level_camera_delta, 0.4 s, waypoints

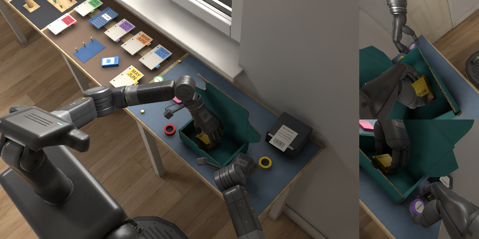R 95 1139 489, 0 100 0, 51 0 86, 41, tips 15 16 124, 21 71 125, 4 73 125, -12 66 122, -27 68 110. L -7 1149 640, 0 100 0, -70 0 72, 47, tips 14 -14 125, 21 -75 126, 4 -75 126, -12 -75 122, -28 -71 109. Base. Camera 2007, -8 84 53, 100 9 0

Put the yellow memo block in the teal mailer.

R500500500500500500484t501512498i500494499m500496499r500499500l500499500 L500499500500500500506t500503500i500496500m500496500r500496500l500496500 B500500500
